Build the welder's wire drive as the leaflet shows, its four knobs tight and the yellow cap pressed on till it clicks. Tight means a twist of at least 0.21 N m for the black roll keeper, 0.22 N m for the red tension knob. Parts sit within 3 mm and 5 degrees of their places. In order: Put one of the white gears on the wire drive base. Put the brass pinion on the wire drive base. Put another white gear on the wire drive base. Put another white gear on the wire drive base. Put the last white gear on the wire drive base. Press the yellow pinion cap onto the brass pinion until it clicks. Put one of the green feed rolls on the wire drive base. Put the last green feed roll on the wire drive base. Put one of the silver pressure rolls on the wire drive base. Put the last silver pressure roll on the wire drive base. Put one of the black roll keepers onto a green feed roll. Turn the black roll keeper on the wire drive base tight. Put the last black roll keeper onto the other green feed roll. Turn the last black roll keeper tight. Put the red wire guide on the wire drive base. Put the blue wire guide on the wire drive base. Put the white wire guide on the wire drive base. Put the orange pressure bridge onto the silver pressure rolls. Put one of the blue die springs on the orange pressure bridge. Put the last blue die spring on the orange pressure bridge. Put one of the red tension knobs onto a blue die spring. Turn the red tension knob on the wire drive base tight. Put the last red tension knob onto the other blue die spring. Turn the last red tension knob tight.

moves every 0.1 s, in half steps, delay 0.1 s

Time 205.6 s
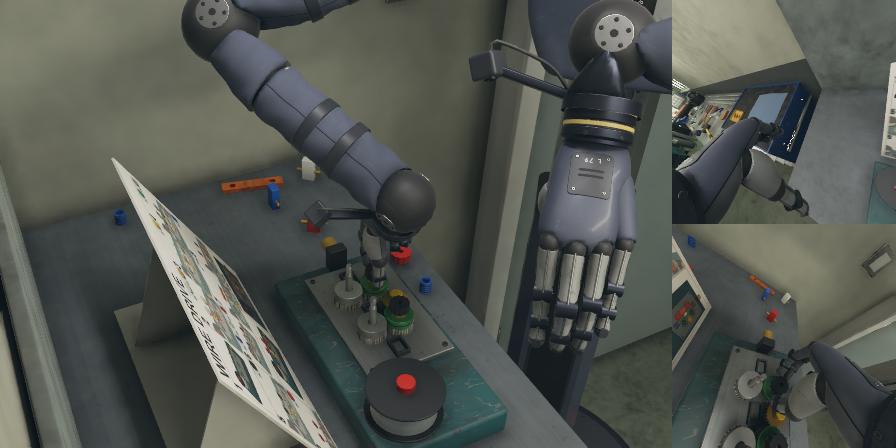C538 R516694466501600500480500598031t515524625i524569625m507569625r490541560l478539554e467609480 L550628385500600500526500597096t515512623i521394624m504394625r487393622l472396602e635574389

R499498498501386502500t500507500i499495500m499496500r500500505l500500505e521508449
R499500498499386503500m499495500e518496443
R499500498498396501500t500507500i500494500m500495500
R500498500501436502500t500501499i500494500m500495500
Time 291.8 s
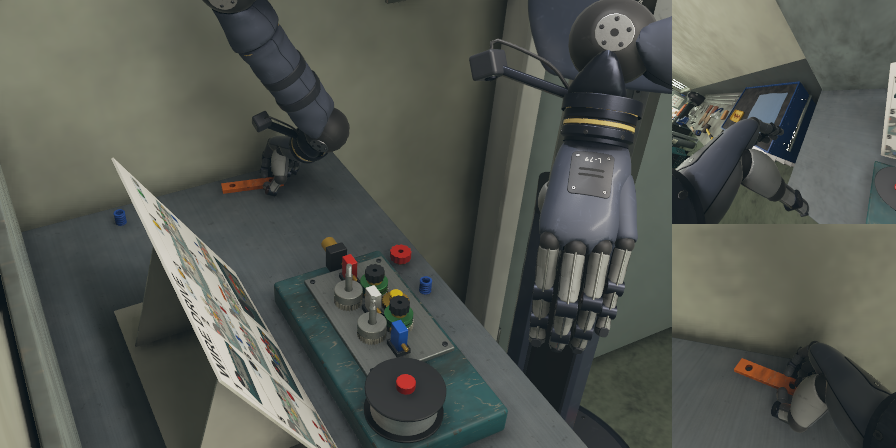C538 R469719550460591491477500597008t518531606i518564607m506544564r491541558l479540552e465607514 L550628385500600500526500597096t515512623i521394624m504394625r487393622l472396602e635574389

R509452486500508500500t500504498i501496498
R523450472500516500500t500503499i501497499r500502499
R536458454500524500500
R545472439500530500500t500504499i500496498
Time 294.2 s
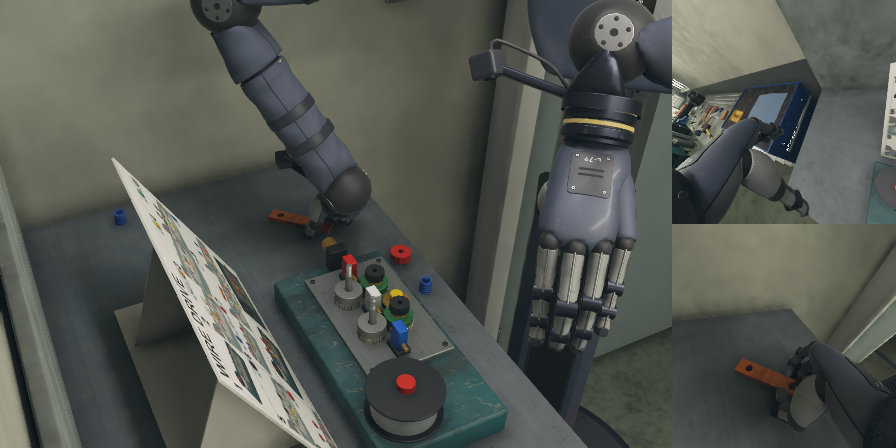C538 R492718520461591513533500595009t518530607i518563608m506545564r490542557l478541552e465611505 L550628385500600500526500597096t515512623i521394624m504394625r487393622l472396602e635574389

R500502500t500499500i500501500
Rt500497500i500502500
Rt500496501i500503500
Rt499495500i499504500
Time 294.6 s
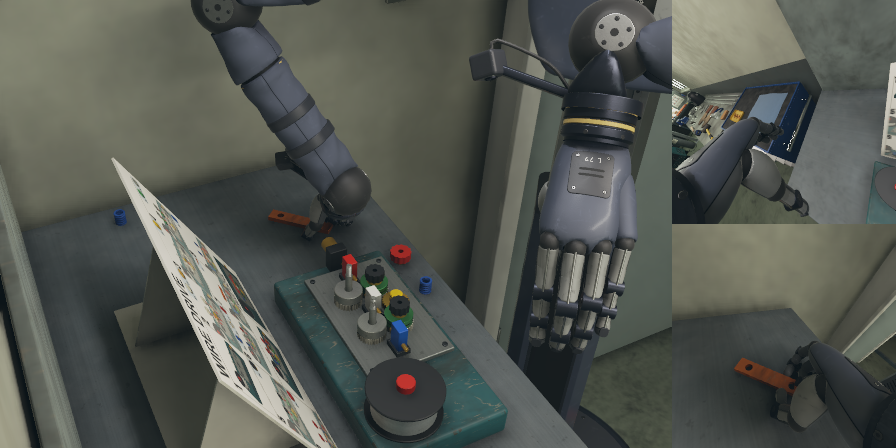C538 R492718520461591513533500595011t518528607i518565608m506545564r490542557l478541552e466611505 L550628385500600500526500597096t515512623i521394624m504394625r487393622l472396602e635574389

Rt499496500i499505500m500499505r500499504l500499502
Rm500500506l501497503
Rm500500506l501498504
Rm500500505r500498504l501498503
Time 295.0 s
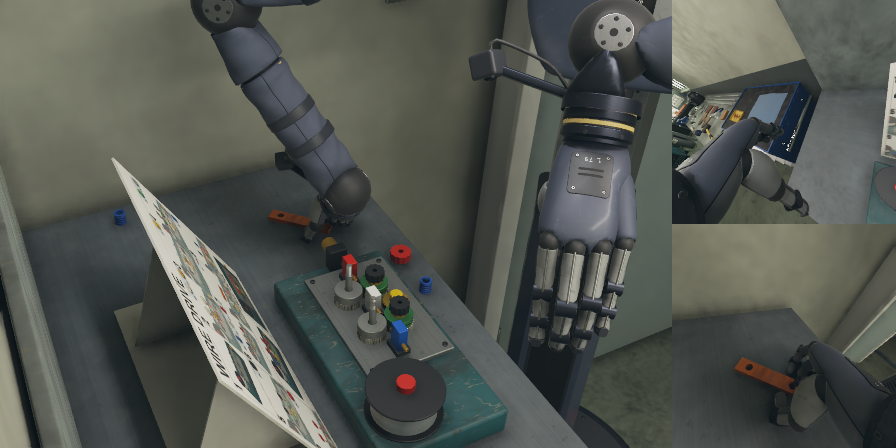C538 R492719520461591513533500595018t517524607i517570608m506544569r490541560l479539555e466611505 L550628385500600500526500597096t515512623i521394624m504394625r487393622l472396602e635574389

Rm500499504l500500502
Rm500499503r500499503l500500502
Rr500500502
Rm500500501l500500502
Rr500501502
R500498500t499497500i499503500
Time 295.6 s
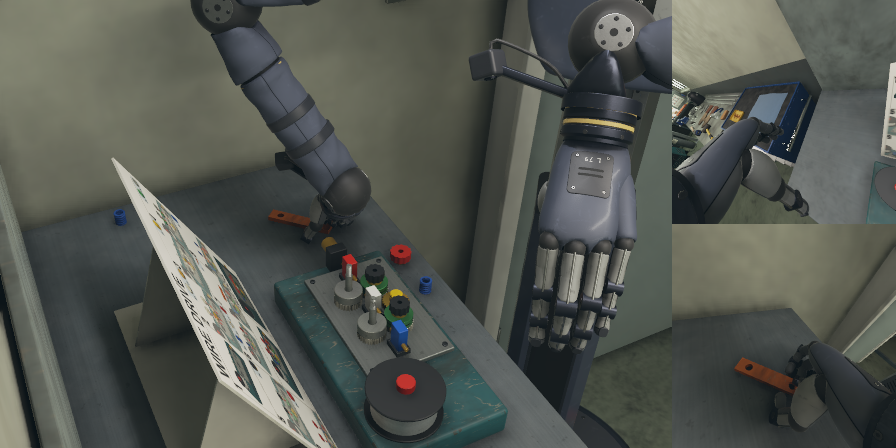C538 R492719520461591513533500595018t517523607i517570608m506543574r490540565l479539558e466611505 L550628385500600500526500597096t515512623i521394624m504394625r487393622l472396602e635574389

R500484500
R500468500
R498466501499500496500
R494470502497500493500
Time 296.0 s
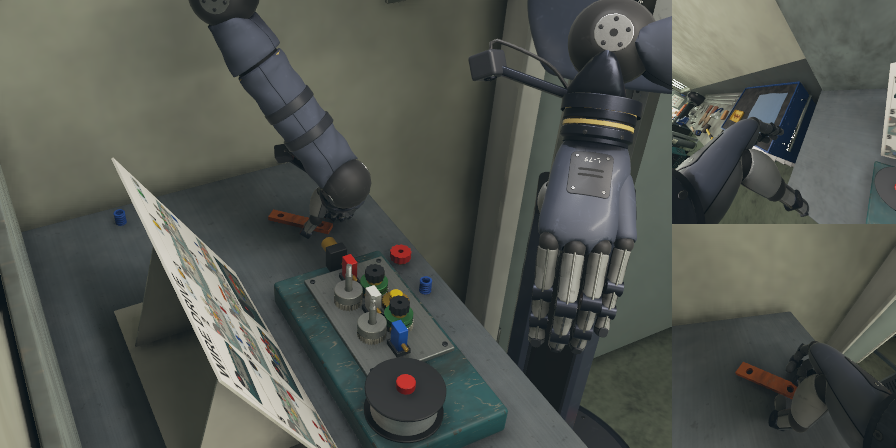C538 R492714520462592513533500595022t516521607i516573608m506543574r490541566l478539559e465609506 L550628385500600500526500597096t515512623i521394624m504394625r487393622l472396602e635574389

R489478504496502489500
R483486507495502483500
R478490509493500477500
R472490511492502473500
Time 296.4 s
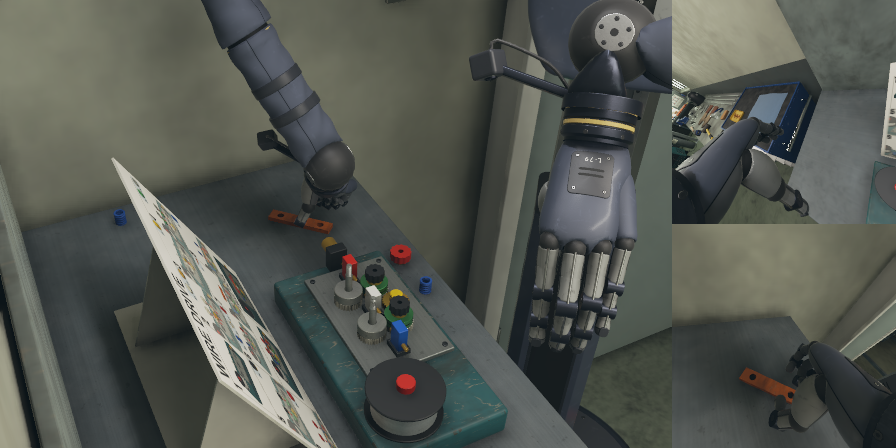C538 R489710521472595510533500594023t516521607i516573608m506543574r490541566l478539559e463600510 L550628385500600500526500597096t515512623i521394624m504394625r487393622l472396602e635574389

R472492511489502472500
R472496511489502472500
R478500511490500476500
R481502507493500481500
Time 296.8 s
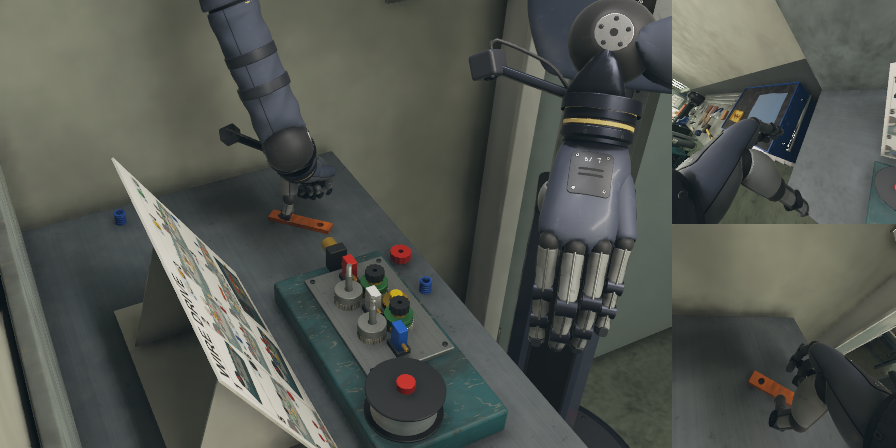C538 R484709523491600503535500594023t516521607i516573608m506543574r490541566l478539559e462590516 L550628385500600500526500597096t515512623i521394624m504394625r487393622l472396602e635574389

R487506505495500487500
R490508502497500493500
R496506501499500496500
hold
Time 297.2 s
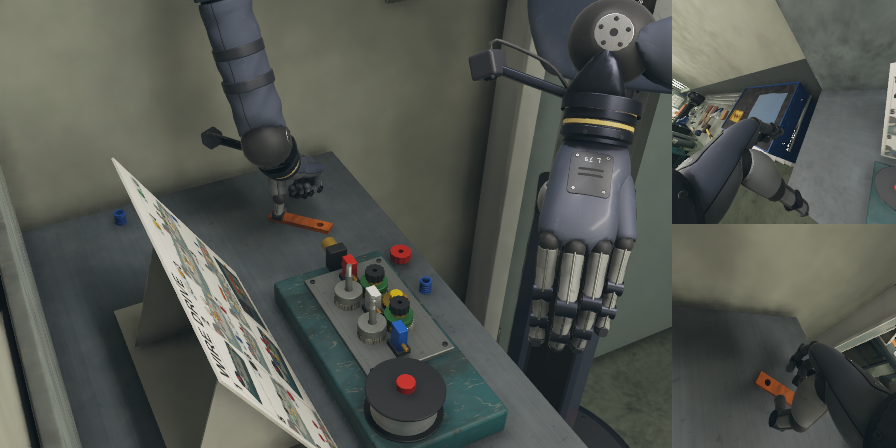C538 R482711523500600500534500594023t516521607i516573608m506543574r490541566l478539559e462588517 L550628385500600500526500597096t515512623i521394624m504394625r487393622l472396602e635574389

hold
hold
R500512500t500502499i500498499
R500526500t501505499i501495499m500500498r500500498l501501499
R502532499t500502499i500498499m500501500r500500499l500501500
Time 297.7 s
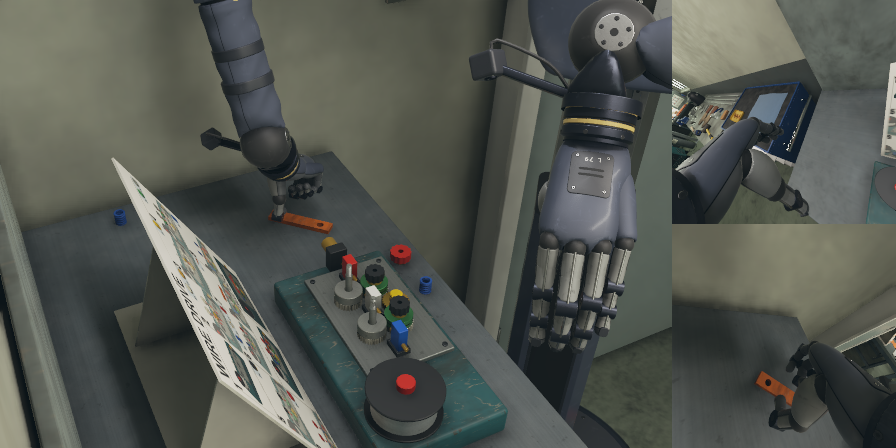C538 R482712523500600500534500594022t516521607i516573608m506543574r490541566l478539559e462589517 L550628385500600500526500597096t515512623i521394624m504394625r487393622l472396602e635574389

R502532499t500504499i500496499m500500498r500500498l500501499
R501526502t500500501i500500501m500500501r500500501l500500501
R501518502t500501500i500497500m500499500r499500500l501500500
Rt500501501i500499501m500500501r500500501l500499501
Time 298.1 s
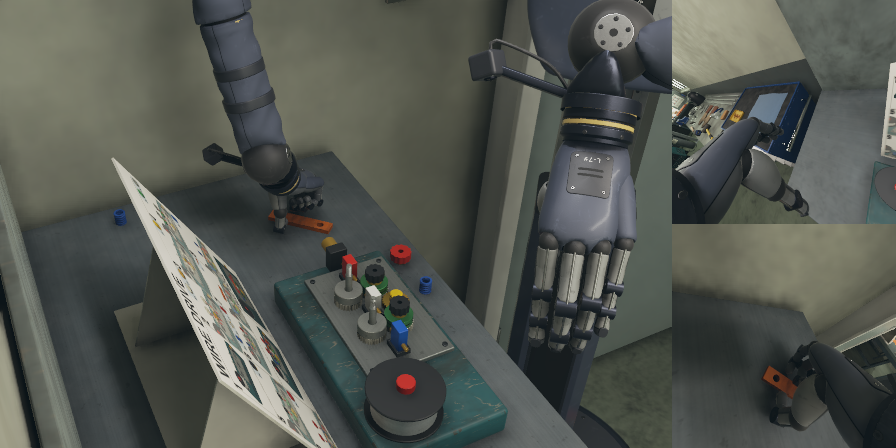C538 R482718523500600500534500594016t517525606i517569607m506544573r490541565l478540559e462595514 L550628385500600500526500597096t515512623i521394624m504394625r487393622l472396602e635574389

R502502499500502500500t500501500i500498500
Rt501505499i501495499m500500498r500500498l500500498
R499502498500500500500t501508497i501492497m500500497r500500497
Rt501508497i501492497m500500497l501501497
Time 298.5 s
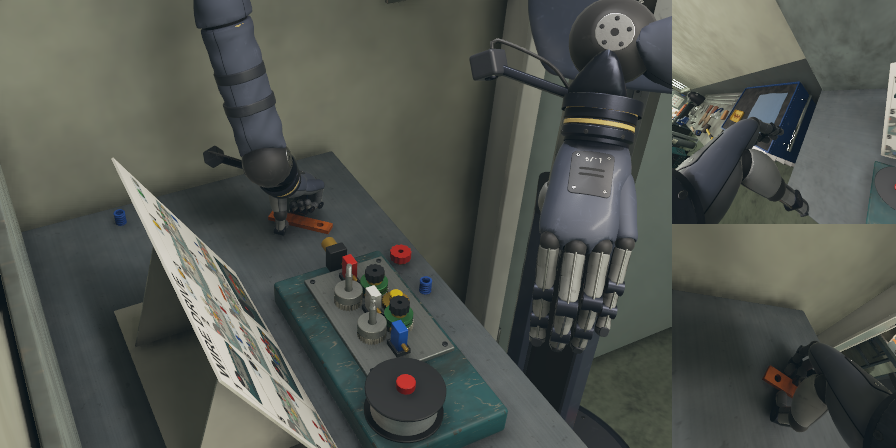C538 R482719524500600500535500594013t517526606i517566607m506543573r490541565l478539559e462596514 L550628385500600500526500597096t515512623i521394624m504394625r487393622l472396602e635574389

Rt501506498m500500497r500500497l501501497
Ri501494499m500500497r500500497
Rt501507498m500500497l500500498
Ri501492498m500500497r500500497l500500498
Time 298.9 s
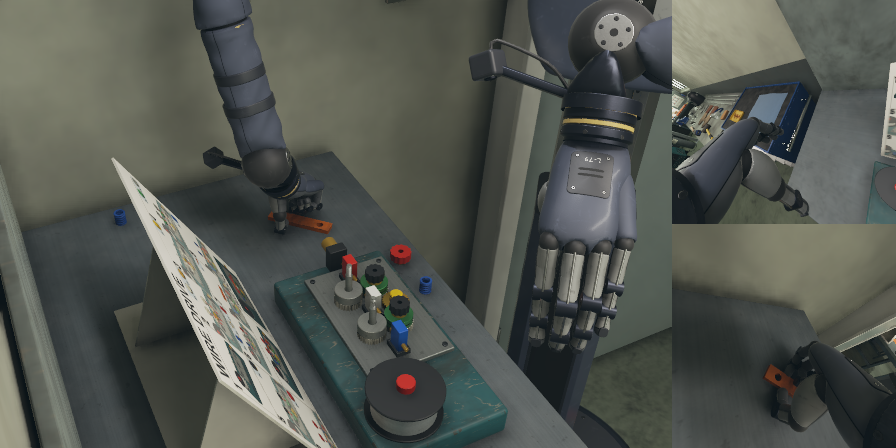C538 R482719523500600500535500594009t517530605i518563606m506543569r490541561l479540555e462596514 L550628385500600500526500597096t515512623i521394624m504394625r487393622l472396602e635574389

R500498500m500500497l500500498
R500482500
R502464499t500507497m500500497r500501498l500501498
R504442494500502500500
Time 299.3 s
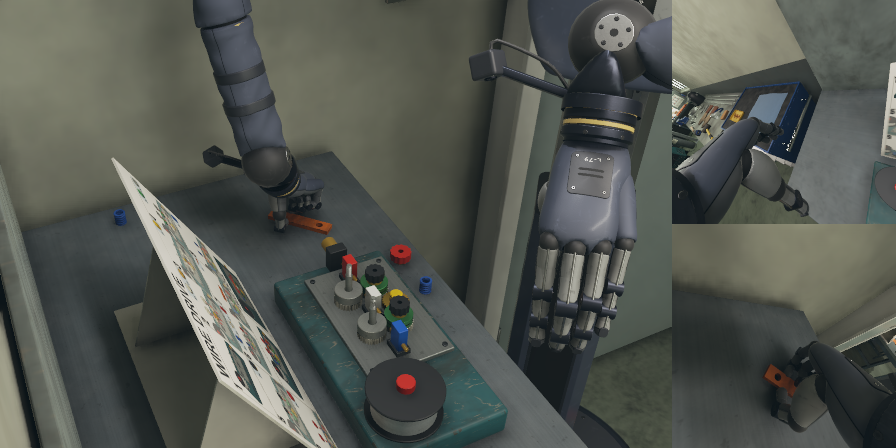C538 R482718523500600500535500594008t518530606i518563607m506544565r490540559l479540553e462595514 L550628385500600500526500597096t515512623i521394624m504394625r487393622l472396602e635574389

R507426484500506500500
R512414470500510500500m500501499r499501499l500501499
R517408457500514500500
R522410446500518500500e511450534
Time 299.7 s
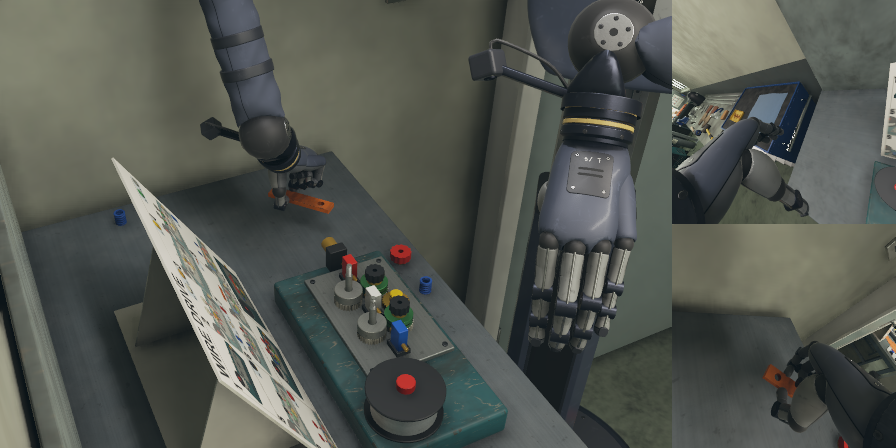C538 R483705521500600500538500593008t518530606i518563608m506544563r491541557l478541551e462582520 L550628385500600500526500597096t515512623i521394624m504394625r487393622l472396602e635574389

R524414437500522500500i502492496m500501500r500501499
R528422429500524500500
R530430424502526499500
R533440414500528500500
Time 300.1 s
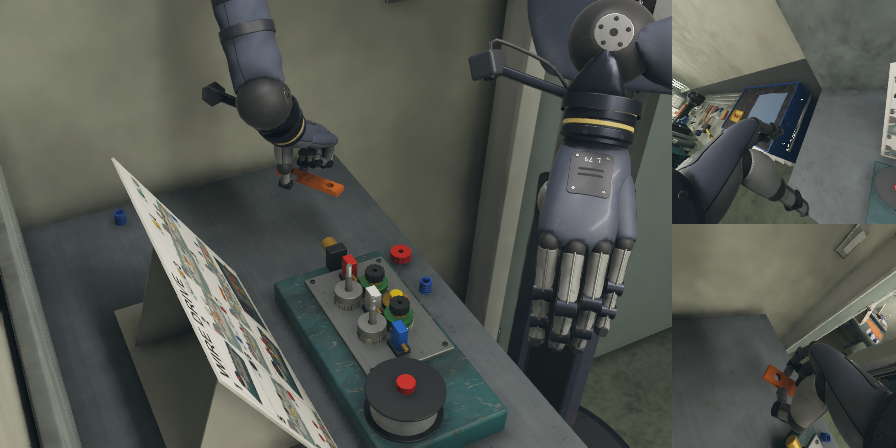C538 R488684507499600500552500585009t518530606i518563608m506545563r490543556l478542551e464573526 L550628385500600500526500597096t515512623i521394624m504394625r487393622l472396602e635574389

R535450409499530498500
R539464403499532498500
R538476399500534500500
R540490398500534500500
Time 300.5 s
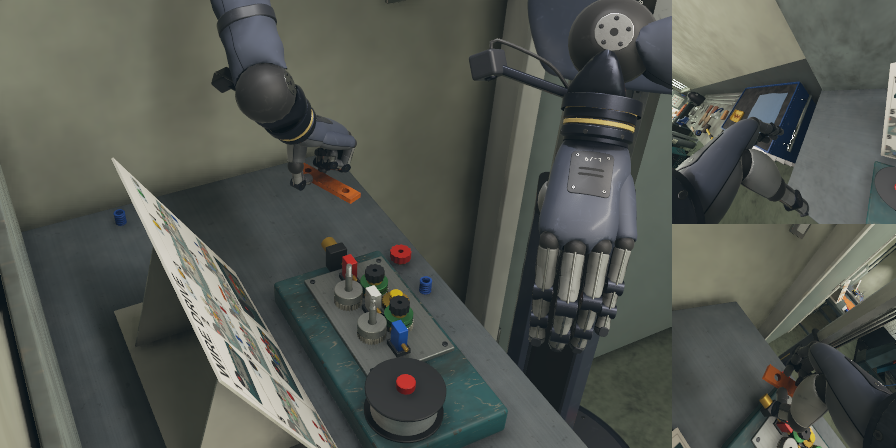C538 R496674488500600500569500572009t518530606i519563608m506545563r490543556l478542551e463576524 L550628385500600500526500597096t515512623i521394624m504394625r487393622l472396602e635574389

R540504398499534498500
R538520405499532498500
R532532418500528500500
R523542439498520501500
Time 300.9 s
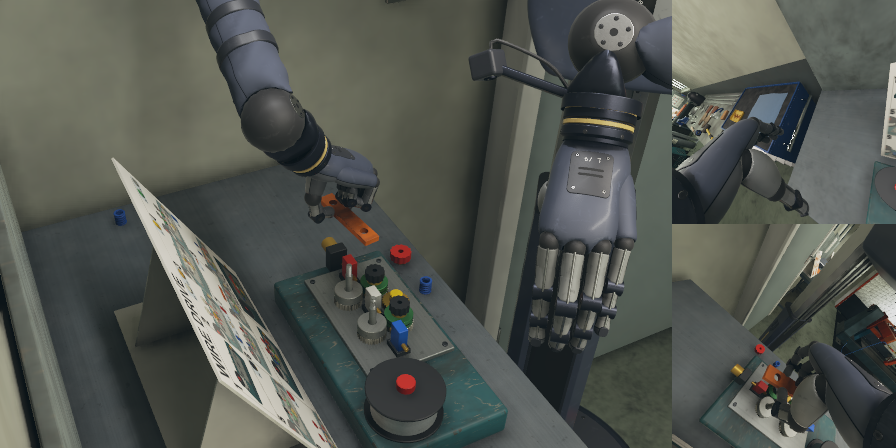C538 R504674467500600501585499553009t518530606i519563608m506545563r490543556l478542551e461586513 L550628385500600500526500597096t515512623i521394624m504394625r487393622l472396602e635574389

R517546461498512501500
R508540482498506501500
R504528494e500508485
R502514499
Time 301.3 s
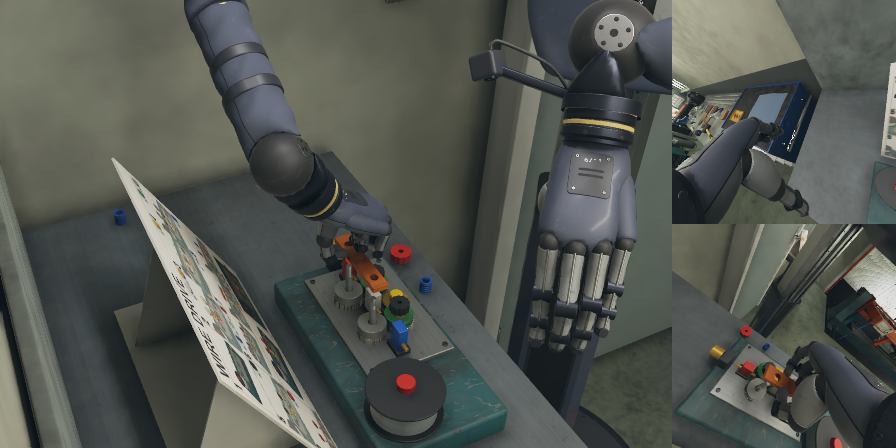C538 R508683458500600501590500544009t518530606i519563608m506545563r490543556l478542551e461595504 L550628385500600500526500597096t515512623i521394624m504394625r487393622l472396602e635574389

hold
hold
hold
R500500500500502500500
R499504498500506500500
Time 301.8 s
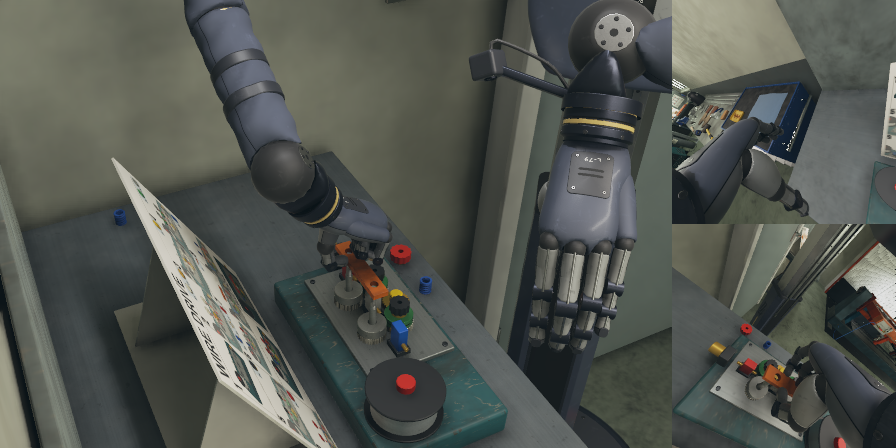C538 R508685458500600500590500544009t518530606i519563608m506545563r490543556l478542551e461595503 L550628385500600500526500597096t515512623i521394624m504394625r487393622l472396602e635574389

R501506497500506500500
R502508499
R502510499
R500512500
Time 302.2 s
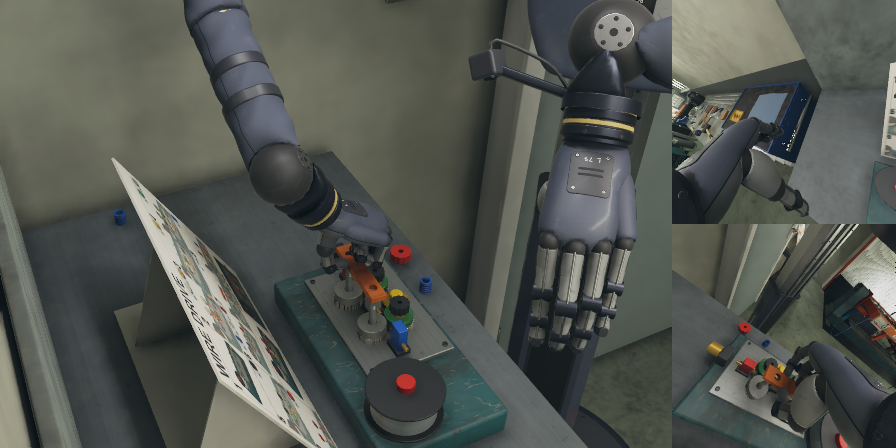C538 R508686457500600500591500541009t518530606i519563608m506545563r490543556l478542551e461595503 L550628385500600500526500597096t515512623i521394624m504394625r487393622l472396602e635574389

R500512500
R501512502
R501510502
R500510500
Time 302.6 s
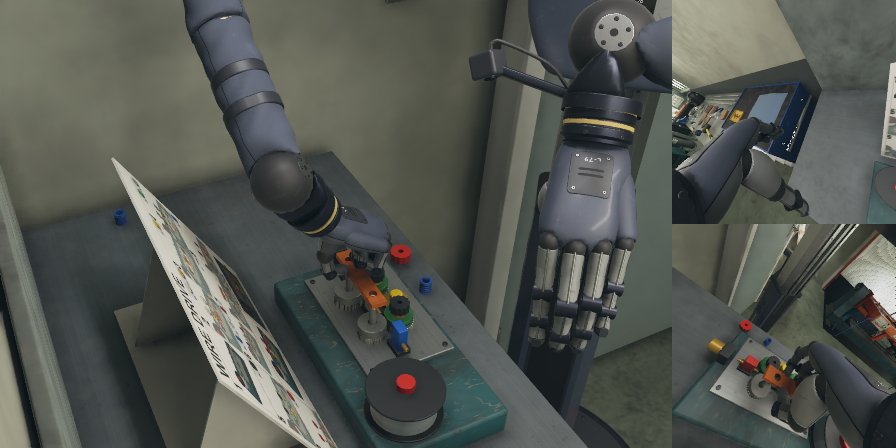C538 R508689457500600501591500541009t518530606i519563608m506545563r490543556l478542551e461596502 L550628385500600500526500597096t515512623i521394624m504394625r487393622l472396602e635574389

R500510500
R502512499
R500512500
R500510500
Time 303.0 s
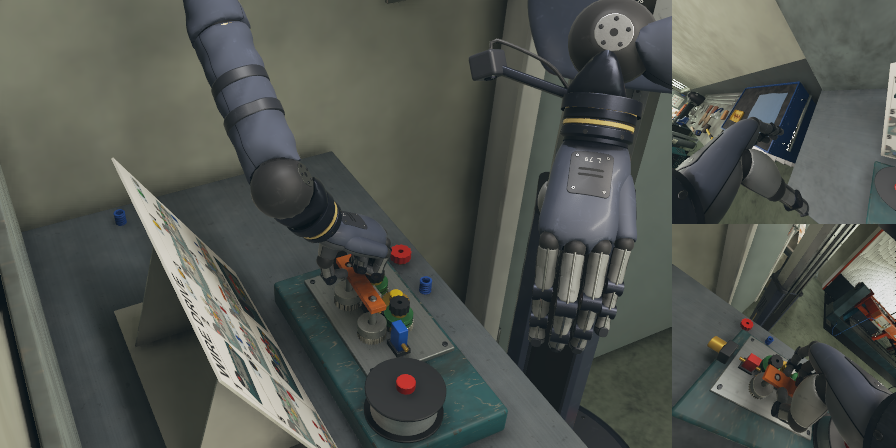C538 R508691457500600500591500541009t518530606i519563608m506545563r490543556l478542551e461598501 L550628385500600500526500597096t515512623i521394624m504394625r487393622l472396602e635574389

R500510500
R501510502
R501512502
R500512500
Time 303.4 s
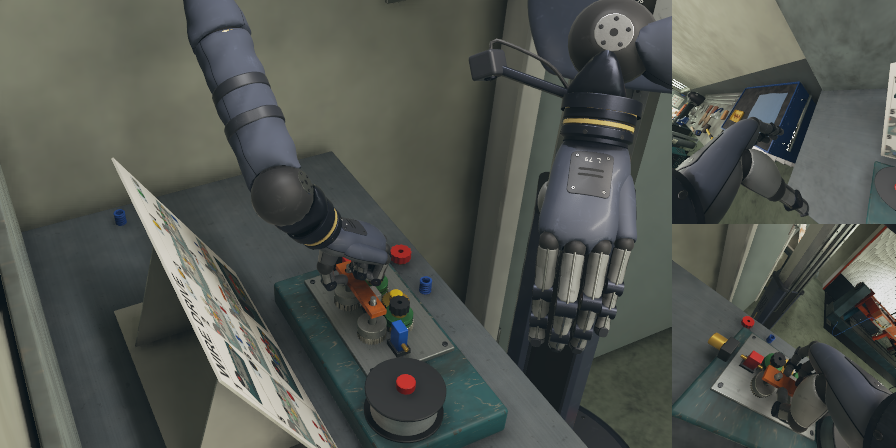C538 R508694457500600500591500541009t517530606i519563608m506545563r490543556l478542551e462599500 L550628385500600500526500597096t515512623i521394624m504394625r487393622l472396602e635574389

R500512500
R502510499
R502508499t500503499i500496498
Rt500499500i500499500
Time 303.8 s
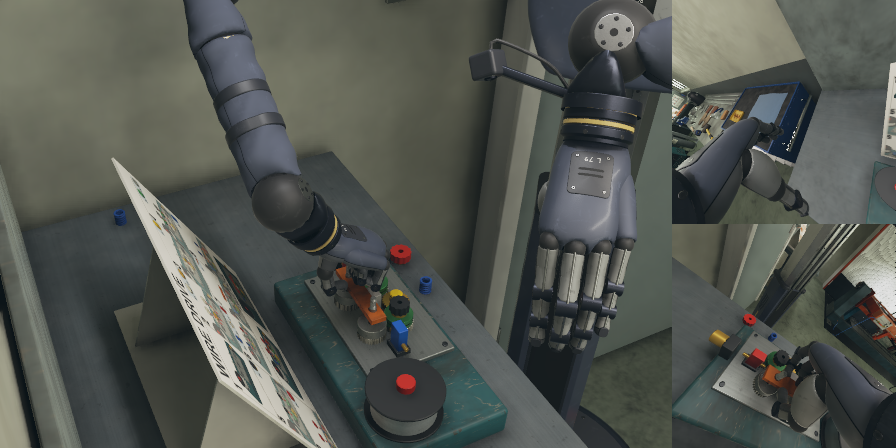C538 R508696457500600500591500541009t517530606i519563608m506545563r490543556l478542551e462600499 L550628385500600500526500597096t515512623i521394624m504394625r487393622l472396602e635574389

Rt500498500i500502500
Rt500497500i500503500
Rt500496501i500504500
Rt500497500
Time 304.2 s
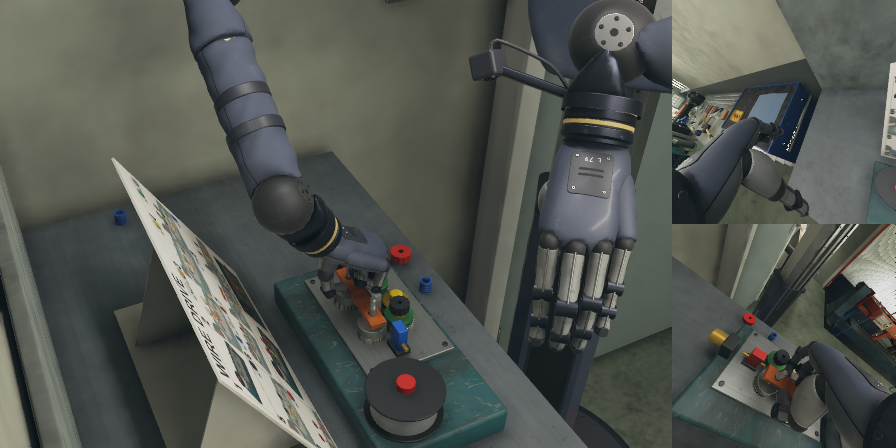C538 R508697457500600500591500541011t517528606i518564607m506545563r490543556l478542551e462601499 L550628385500600500526500597096t515512623i521394624m504394625r487393622l472396602e635574389

Ri500503500
Rt500500499
hold
Ri500502501
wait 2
R500484500
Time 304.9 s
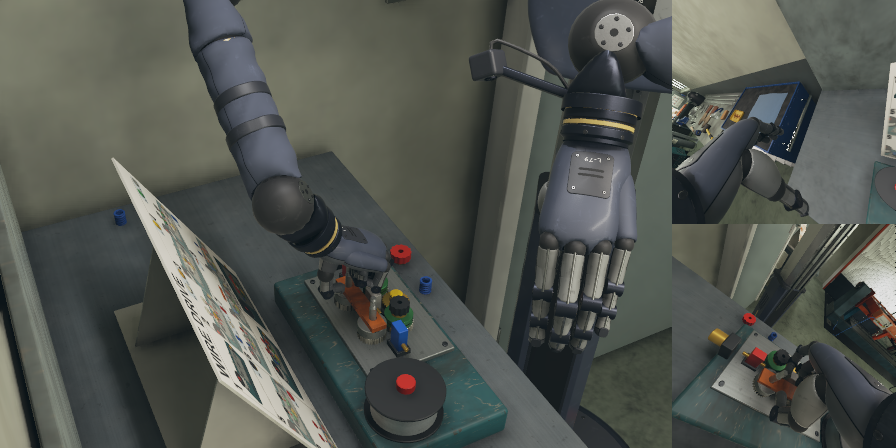C538 R508697457500600501591500541016t517526606i518568608m506545563r490543556l478542551e462601499 L550628385500600500526500597096t515512623i521394624m504394625r487393622l472396602e635574389

R501468502
R500456500i500499500m500499503r500499502l500499502
R500454500m500498507r500499504l500499503
R500462500i499499499m500498507r500497505l501498506
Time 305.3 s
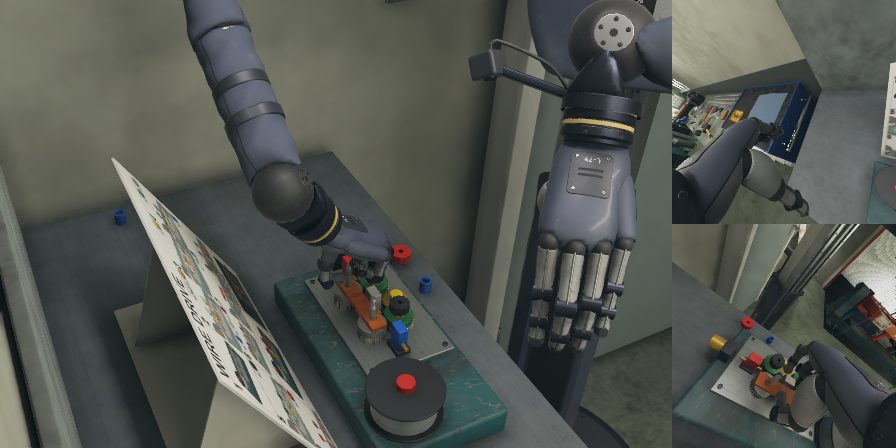C538 R508691457500600500591500541016t517526606i518569608m506545563r490542556l478542551e461598501 L550628385500600500526500597096t515512623i521394624m504394625r487393622l472396602e635574389

R500474500i499500500m500500507r500499506l500499504
R499486498m500500505r500500504
Rr500501503l500500502
Rr500500502
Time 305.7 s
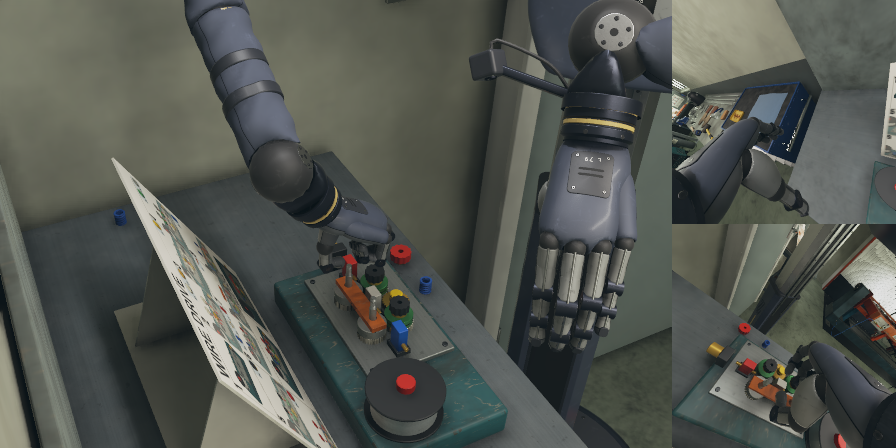C538 R508685457500600500591500541015t517526606i517568608m506543572r490540562l478540556e461595504 L550628385500600500526500597096t515512623i521394624m504394625r487393622l472396602e635574389

Rr500500502
Rl501500501
Rt500498504i499504505m500500504
Rt500488514i500515515m499505523l500500501
Rt500475518i501529516m498528544l500499501
